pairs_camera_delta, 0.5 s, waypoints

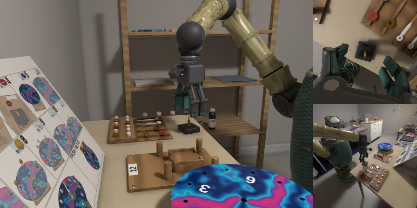R 108 17 759, 2 97 25, -41 -22 89, 86. Camera 284, -2 -97 -25

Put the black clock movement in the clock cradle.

position x=+0 y=+49 z=+13 rotation rx=+0.1 ry=+0.0 rz=-0.1 grip=-10
